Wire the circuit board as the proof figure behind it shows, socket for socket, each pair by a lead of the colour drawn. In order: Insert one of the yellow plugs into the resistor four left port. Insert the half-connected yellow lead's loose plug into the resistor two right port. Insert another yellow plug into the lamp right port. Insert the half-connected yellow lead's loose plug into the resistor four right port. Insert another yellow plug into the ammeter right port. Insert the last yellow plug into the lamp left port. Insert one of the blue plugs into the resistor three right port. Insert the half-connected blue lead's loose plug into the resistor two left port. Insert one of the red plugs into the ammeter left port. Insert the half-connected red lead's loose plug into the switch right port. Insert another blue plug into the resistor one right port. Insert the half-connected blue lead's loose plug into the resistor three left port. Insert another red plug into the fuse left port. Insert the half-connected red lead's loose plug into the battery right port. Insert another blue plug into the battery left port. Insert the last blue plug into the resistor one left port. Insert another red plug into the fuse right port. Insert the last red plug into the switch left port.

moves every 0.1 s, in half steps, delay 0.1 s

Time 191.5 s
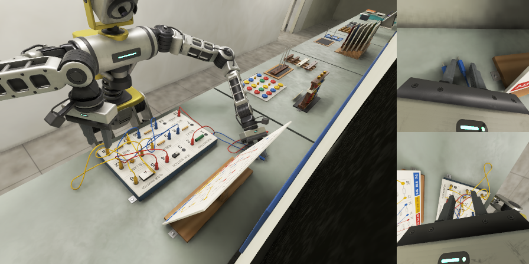C542 R444610350500600500402500521038e375569336 L586666397537557427411500455032e541601497

hold
hold
hold
hold
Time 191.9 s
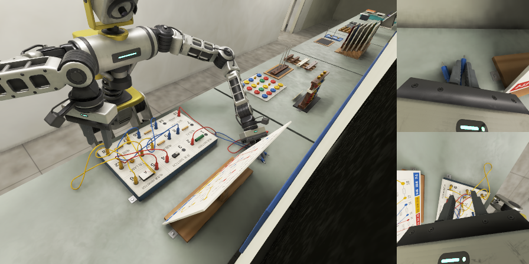C542 R444610350500600500402500521038e375569336 L586666397537557427411500455011e541601497

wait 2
L498476502502500502500
L490450506508498504500
L470426511520494511500
L449424524535490519500
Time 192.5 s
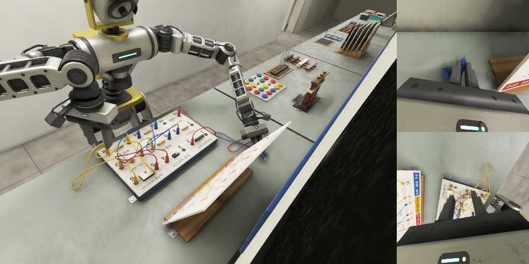C542 R444610350500600500402500521038e375569336 L584660398537561430411500454011e542596498

L435436532545488528500
L427454533547488530500
L423466533547488532500
L425470531547486534500
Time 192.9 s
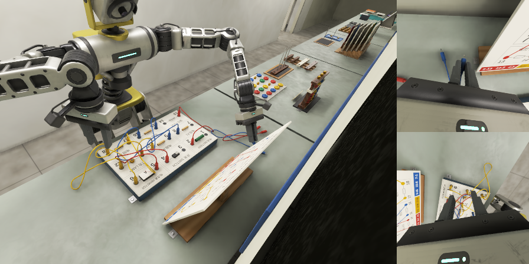C542 R444610350500600500402500521038e375569336 L571647405528585455416499446011e543580498

L425472531547486534500
L423474529547488534500
L423474529545488536500
L423476527545488538500
